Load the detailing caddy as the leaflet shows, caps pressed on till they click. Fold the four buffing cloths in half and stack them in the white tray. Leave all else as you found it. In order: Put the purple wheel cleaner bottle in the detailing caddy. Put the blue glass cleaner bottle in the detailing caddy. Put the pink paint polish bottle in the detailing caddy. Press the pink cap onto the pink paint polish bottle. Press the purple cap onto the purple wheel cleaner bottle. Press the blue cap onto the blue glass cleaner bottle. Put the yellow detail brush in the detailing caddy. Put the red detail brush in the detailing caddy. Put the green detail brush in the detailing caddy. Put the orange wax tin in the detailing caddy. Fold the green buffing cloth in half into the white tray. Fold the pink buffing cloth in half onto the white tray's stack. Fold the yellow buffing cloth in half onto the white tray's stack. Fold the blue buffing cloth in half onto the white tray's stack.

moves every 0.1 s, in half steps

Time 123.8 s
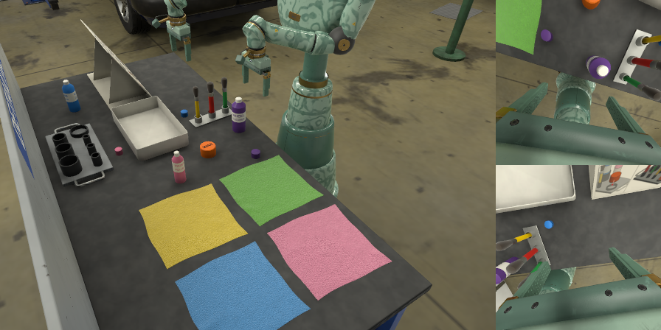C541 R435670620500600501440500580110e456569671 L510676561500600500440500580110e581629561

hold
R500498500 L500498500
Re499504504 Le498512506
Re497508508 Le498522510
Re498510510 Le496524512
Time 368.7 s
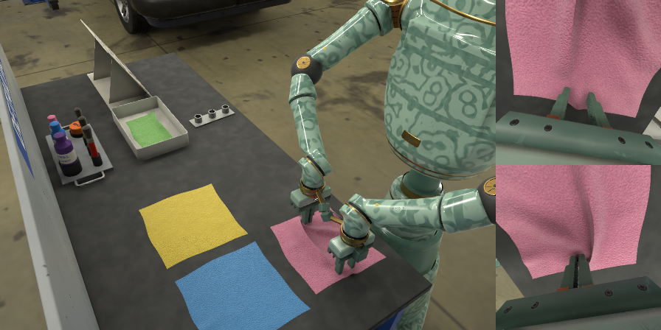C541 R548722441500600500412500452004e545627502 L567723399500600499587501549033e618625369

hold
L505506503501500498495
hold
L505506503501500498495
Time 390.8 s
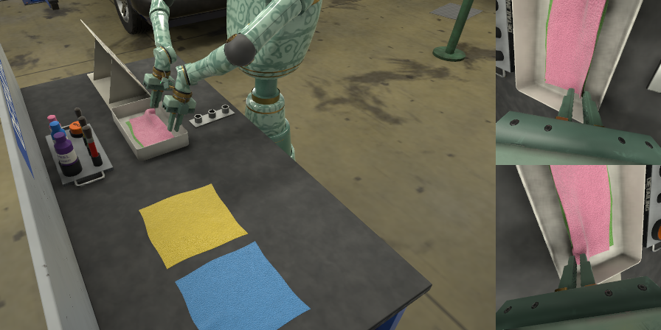C541 R407710585470594482421465450008e415622657 L431709542468593480579538549017e497618516

R490502508504500491500
R490502508505500489500
R491502506507500490500e497488490
R492502504507500490500e496490488
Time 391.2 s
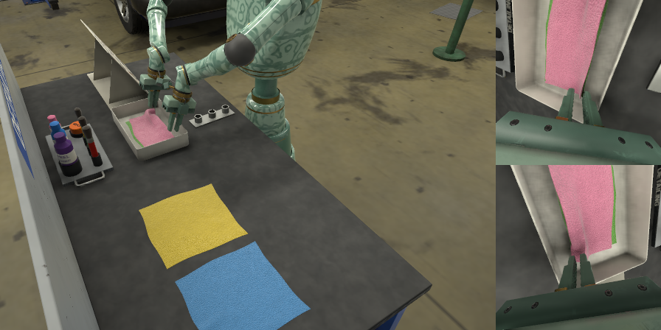C541 R404711586477596486419473448008e415621656 L431709542468593480579538549017e497618516

R492504504505500489500e499494492
R495510504505500489500
R496512502507500490500
R499520502507500490500
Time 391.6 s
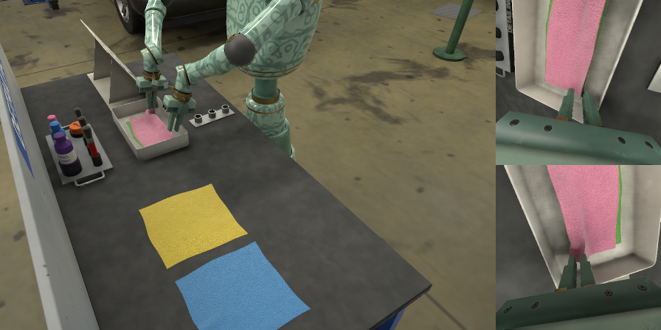C541 R403713587485598491417483447008e415620654 L431709542468593480579538549017e497618516

R499528502504500491500
R500528503
R501524506501500498500
R501518506
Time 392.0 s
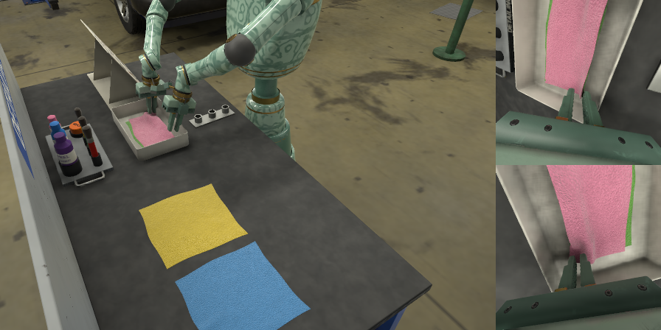C541 R403719588489599493416487447008e417624651 L431709542468593480579538549017e497618516

R500510503
R500504503
hold
hold
hold
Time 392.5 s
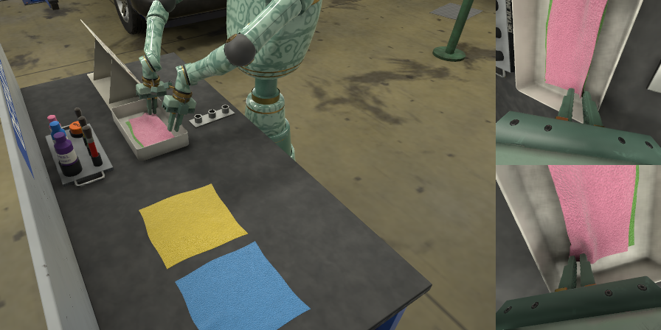C541 R403720588489599493416486447008e418625651 L431709542468593480579538549017e497618516

R501488498 L500490500502502497500
R501472498 L500480500505502493500
R501458498500502500500 L500470500508500489500
R502450497 L498466499509500484500
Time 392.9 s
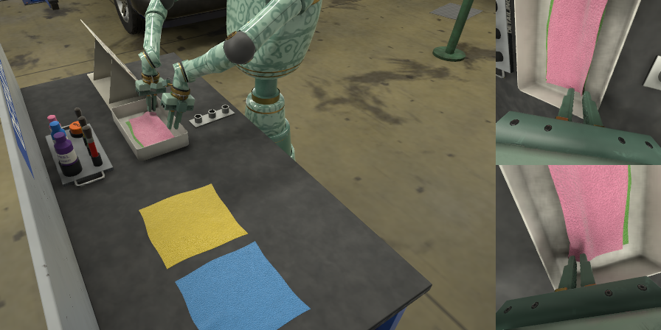C541 R403715588489599493416486448008e416622653 L431706542472595483581532550017e496615515

R502448490501500498500 L496466495509500484500
R502450484502500497500 L495468494509500484500
R499452480505500493500 L494472488510500485500
R498452474506500492540 L488474482510500485535
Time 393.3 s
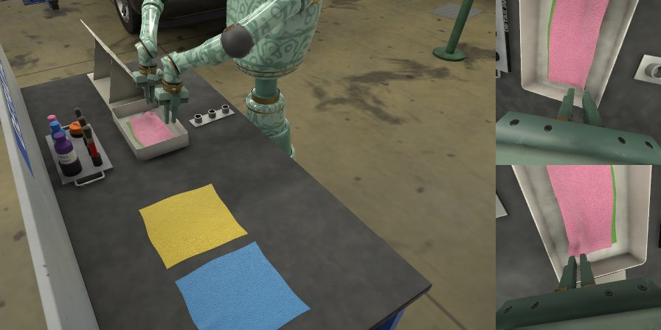C541 R403704585491599494416489448008e414616652 L430699540484598490584519551017e494611515

R495456469506500492540 L487476476510500482500
R493462468506500492540 L485476472509500484500
R492468470505500493514 L485480472509500487500
R492474473505500493500 L487484474508500489500
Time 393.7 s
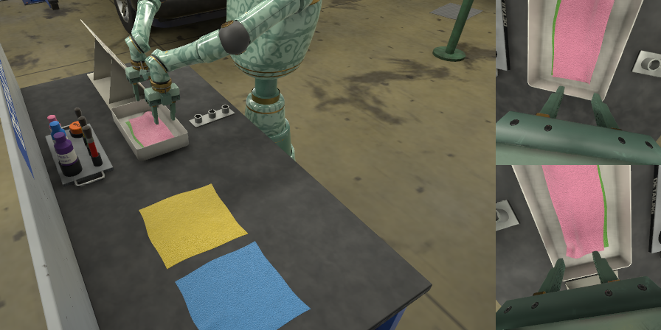C541 R402696578497600499415497447052e414613645 L426694534495600497585506553052e492609516

R494482477 L491490479506500492500
R497488483502500497500 L490492486503500495500
R497494493 L496496492
hold
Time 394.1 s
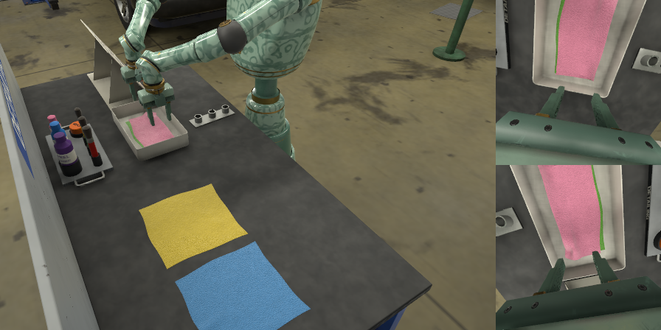C541 R400693574500600501415500447052e416612640 L425693531500600501585500553052e490609518

R502500501
hold
hold
hold
B500501500
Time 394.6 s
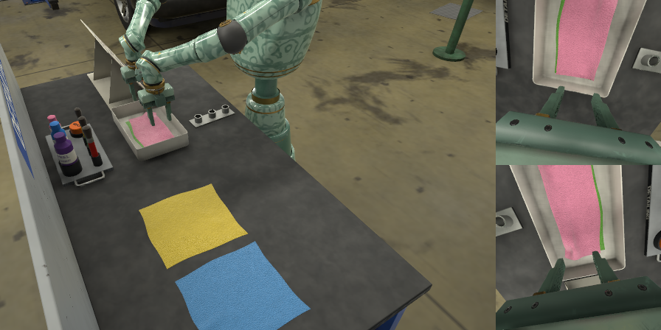C541 R400693574500600501415500447052e416612640 L425693531500600500585500553052e490609518

B499505500
B498510499
B497516499
B497521499
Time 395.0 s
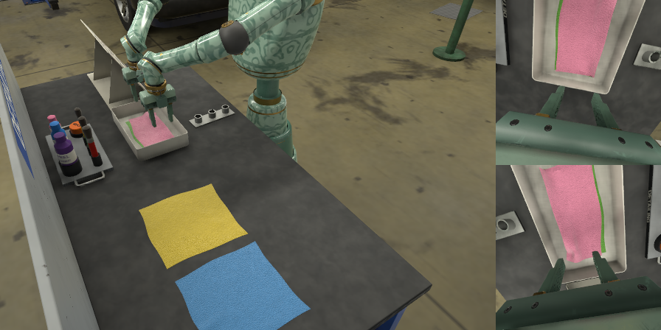C541 R403693572500600500415500447052e419612637 L427693528500600500585500552052e493609515

B496526499
B495531499
B494535499
B493540499
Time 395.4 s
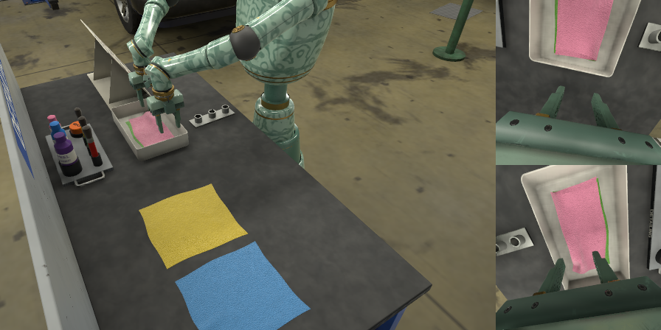C541 R411693562500600500415500448052e427612627 L435693518500600500585500552052e501609505

B493544498
B493546498
B492548498
B491551498
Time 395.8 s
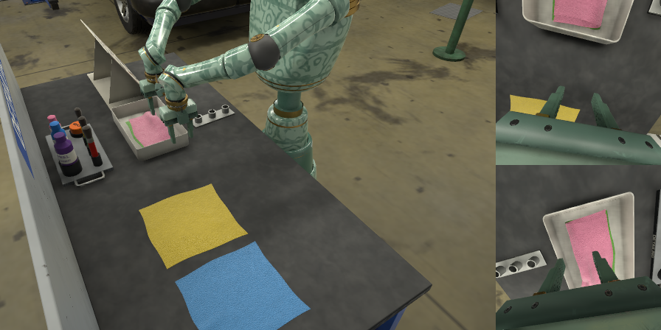C541 R425693547500600500414500448052e441612612 L448693503500600500586500552052e514609490

B491553498
B491554498
B491554498
B491555498
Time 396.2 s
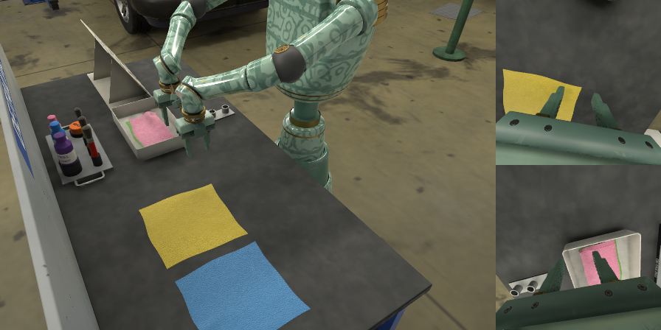C541 R440693529500600500414500449052e457612595 L464693486500600500586500551052e529609472

B491554498
B491554498
B492552498
B492551498
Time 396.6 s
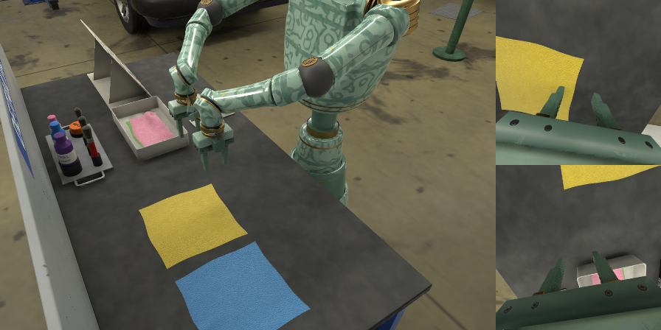C541 R455693512500600500414500449052e472612577 L479693468499600500586500551052e544609454

B492548498
B493545498
B493542498
B494538499
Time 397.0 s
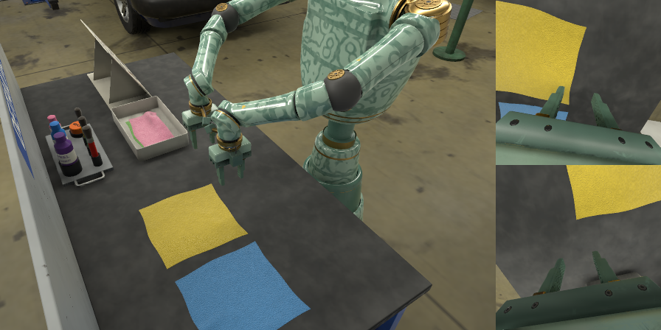C541 R467693499500600501414500450052e485612562 L489693455499600500586500550052e556609439

B495532499
B495529499
B496524499
B497518499
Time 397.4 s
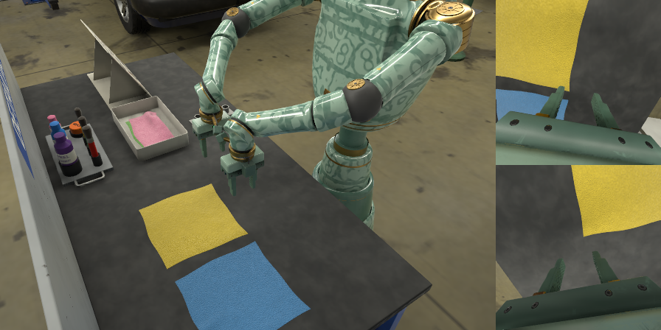C541 R476693487500600501413500450052e494612552 L499693443499600501587500550052e564609429

B498513500
B498508500
hold
hold
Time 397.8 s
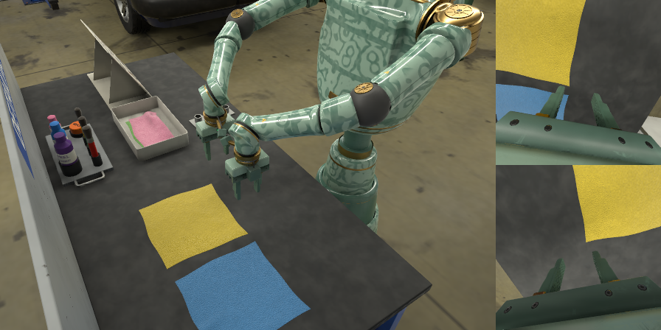C541 R479693484500600501413500450052e496612550 L501693440499600501587500550052e567609426

hold
hold
hold
hold
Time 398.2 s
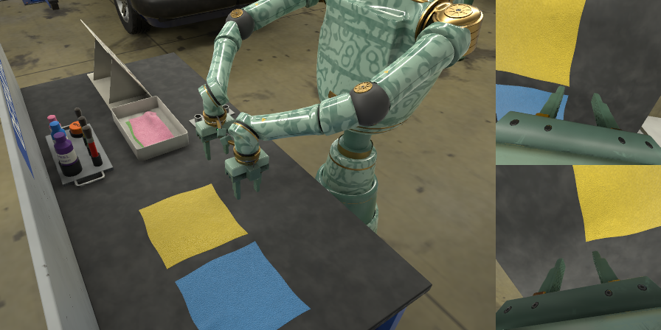C541 R478693485500600501413500450052e496612550 L501693440500600500587500550052e567609426

hold
hold
hold
hold
Re496502502 Le501502496
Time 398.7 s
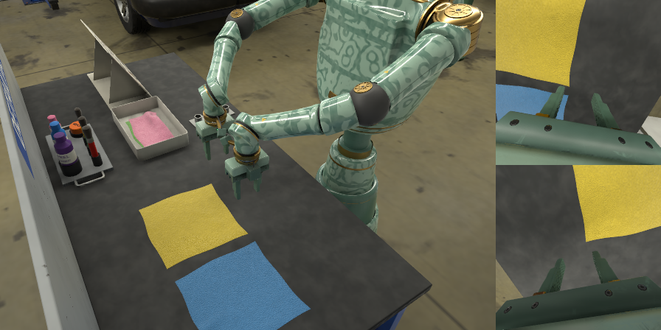C541 R479693485500600501413500450052e496612550 L501693440500600500587500550052e567609426

R502498501e492506504 L502498501e501504491
Re491508506 Le501506488
R500496500e491506506 Le501506488
R500496500e489508505 L500498500e501508488
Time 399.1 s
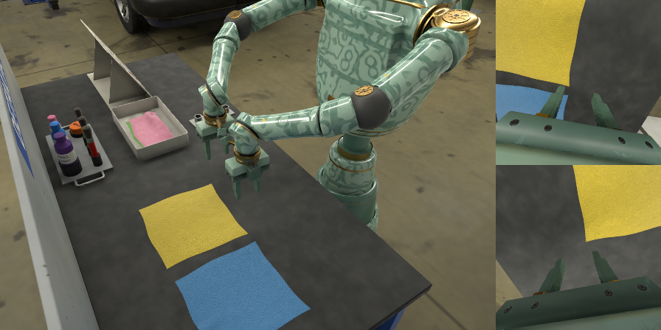C541 R479693485500600500413500450052e494613551 L501693441499600500587500550052e567610424

Re488510506 L500496500e499510487
Re488512506 Le500510486
R502498501e487514508 Le500512486
Re485514507 Le500512486
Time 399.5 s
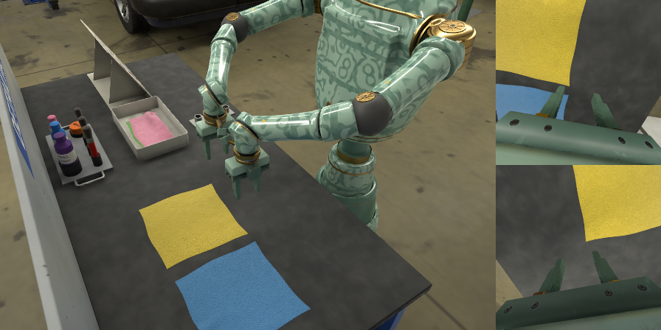C541 R478693485500600500413500450052e492616552 L501692441499600501587500550052e567613421

Re485514507 Le499514484
Re485516507 Le500514483
Re485518507 Le500516483
Re485516507 Le499516484
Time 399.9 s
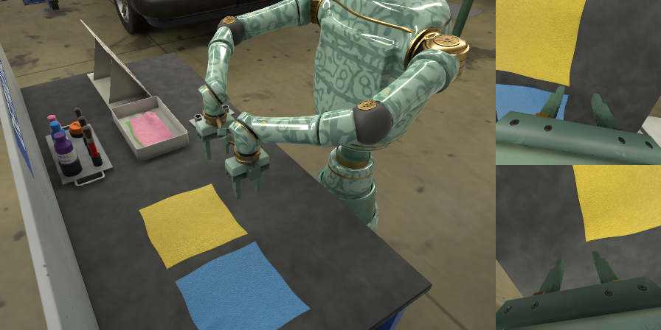C541 R479693485500600500413500450052e488620554 L501692441499600501587500550052e567616417

Re485516507 L503498500e499516484
R502498501e487516505 Le499516484
Re487516505 Le498514486
Re485516504 Le498516486
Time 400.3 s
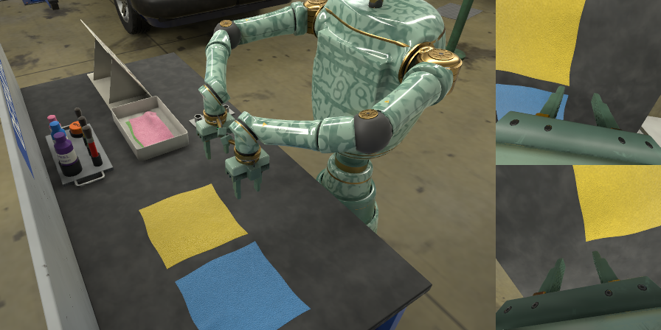C541 R479693485500600500413500450052e485623555 L501692441499600501587500550052e567619414

Re485518504 Le498518486
Re486518502 Le496518488
Re486516502 Le496516488
Re486516502 Le496516488
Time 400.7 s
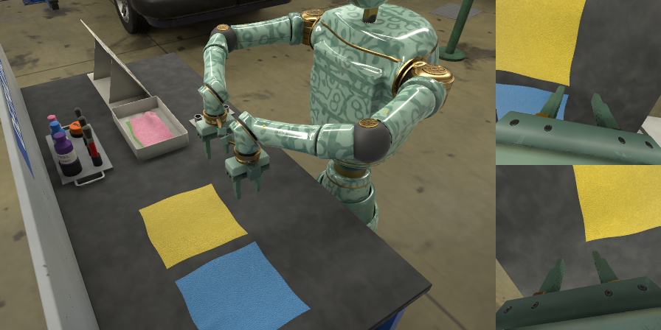C541 R479693485500600500413500450052e482627556 L501692441499600501587500550052e566623411

Re486518502 L501500498e496518488
Re486516502 Le496518488
R502500501e487516501 Le495518489
Re487516501 L502500501498500499500e495516489
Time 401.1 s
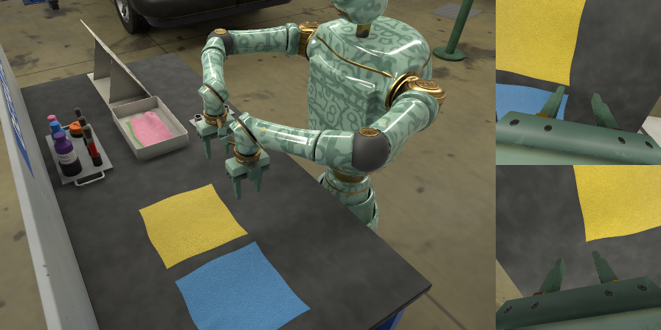C541 R478693485500600500413500450052e479631557 L501692440499600501587500550052e566627408

Re487518501 Le495516489
Re490516500 Le497516490
Re493512500 Le497514493
R503500500e493510500 Le497510493
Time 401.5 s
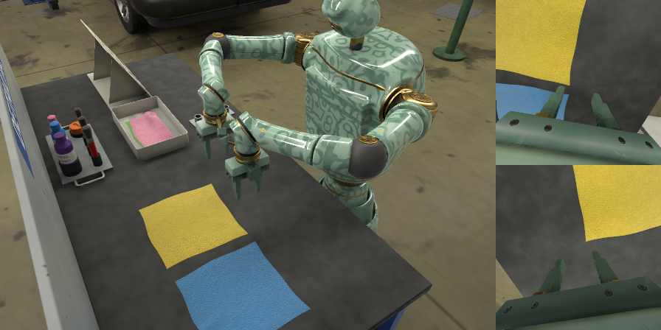C541 R478693485500600500413500450052e477634557 L501692440500600500587500550052e565630406

Re493510500 L502502501e497510493
Le499510494
Re497506500 Le500506497
R503500502e497506500 L502500501e500506497
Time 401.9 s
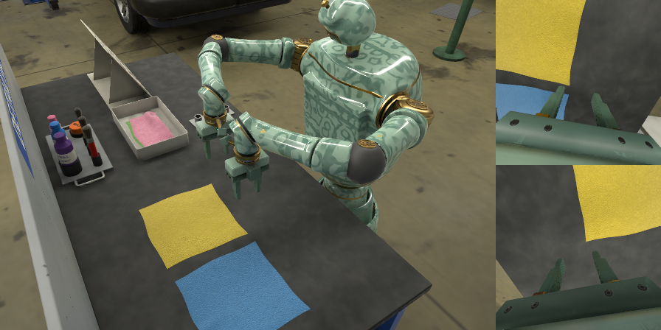C541 R478693484500600500413500450052e476635557 L501692440500600500587500550052e564632405

Re497506500
R500502500
hold
hold
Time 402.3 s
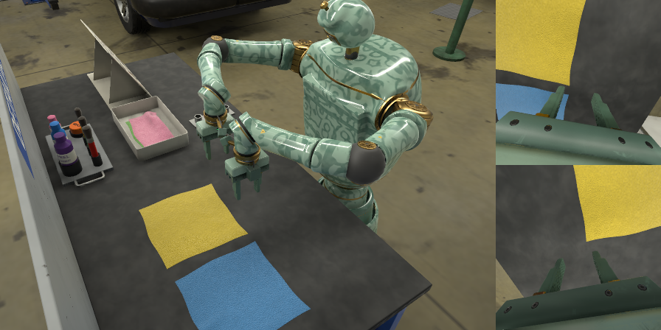C541 R478693485500600501413500450052e475636557 L501692440500600500587500550052e564633405

hold
hold
R489506492 L490508490
R475514483 L478514482
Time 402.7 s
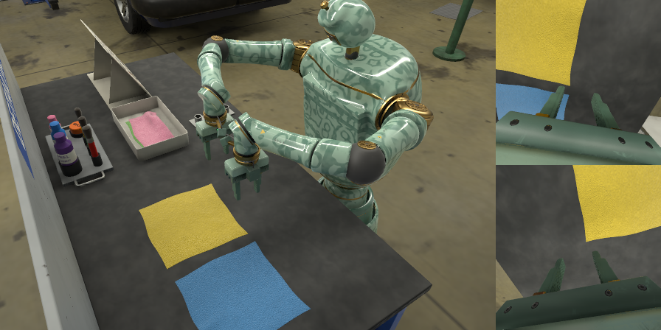C541 R478694484500600501413500450052e475637556 L500693440500600500587500550052e564633405

R464522475 L464520475
R453526469 L454524468
R450526467 L452526464
R451526466 L450528463
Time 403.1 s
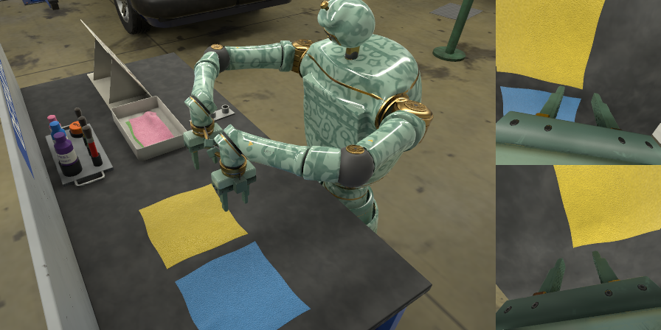C541 R468699478500600501413501450052e476642549 L491698433500600500587499550052e559638408

R449526464 L452528464499502502500
R451526466 L451526466
R456524469 L456522469
R462520474 L464518475
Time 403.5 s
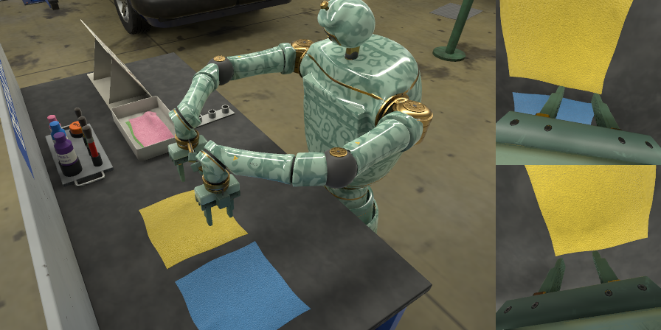C541 R457705470500600501413501450052e480647539 L481704425501600500587499549052e552644414

R472514480 L474514482
R480510486 L480510486
R490506493 L490504493
hold
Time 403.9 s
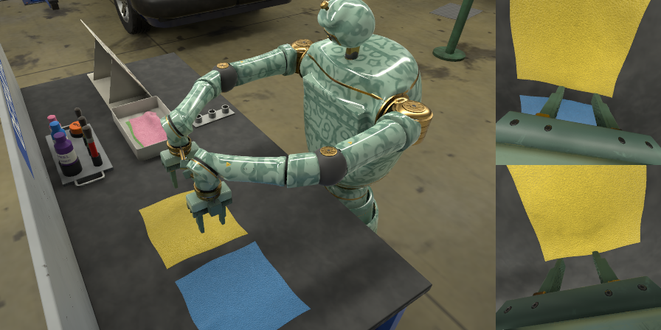C541 R453707467500600501413500450052e483649533 L477706422500600500587500549052e549647418

hold
hold
R502496501
Re493500507 L500498500e501498496
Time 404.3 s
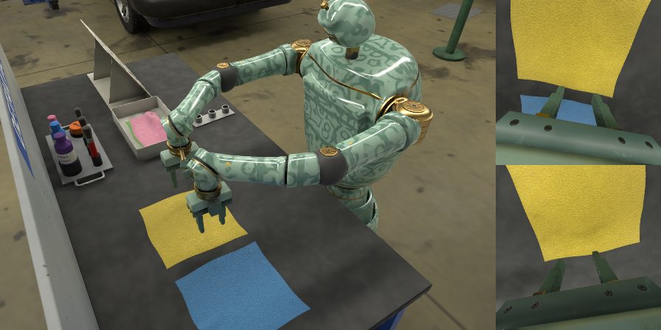C541 R453707467500600501413500450052e482649533 L477706422500600500587500549052e549647418

R502496501e488504506 L500496500e500502490
Re484510508 Le500508486
Re484510508 Le500510483
Re483514507 Le500514483
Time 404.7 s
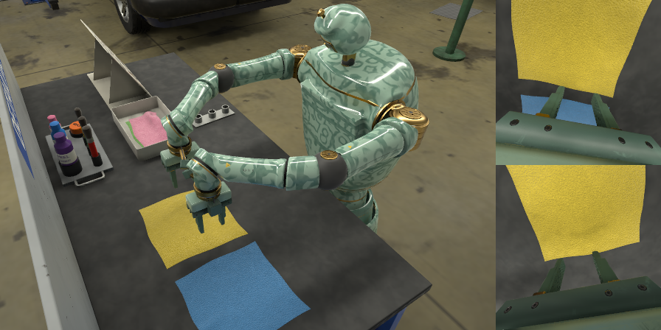C541 R453707467500600500413500450052e479651535 L477706422500600500587500549052e549648415

Re483516507 L502498501e500514483
R500498500e485514507 Le499514484
R500500500e489512505 L502498501e498512489
R502502501e492508504 L503500500e499508494
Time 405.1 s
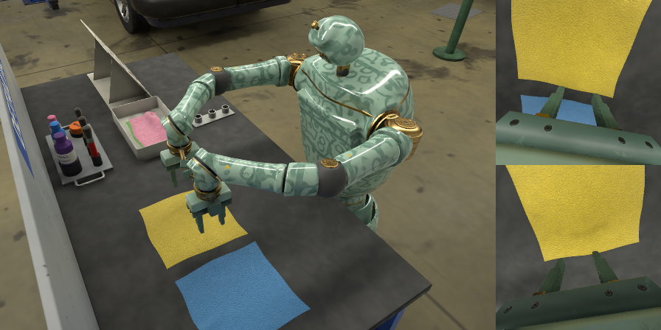C541 R453707467500600500413500450052e476654536 L476706422500600500587500549052e549651412

Re498504503
R502498501 L502500501
hold
hold
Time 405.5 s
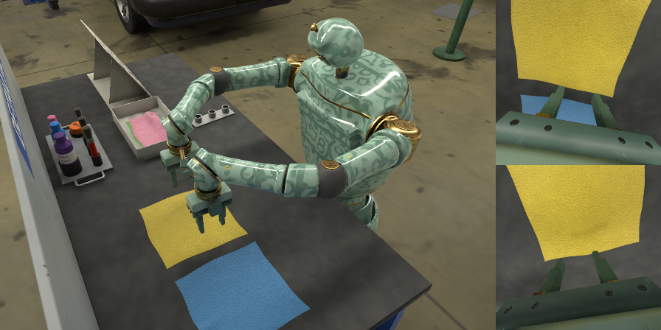C541 R453707467500600500413500450052e476654536 L477706422500600500587500549052e549652411

hold
R493520495 L494518498
R486536492498500499500 L486534495
R481544492 L481544492
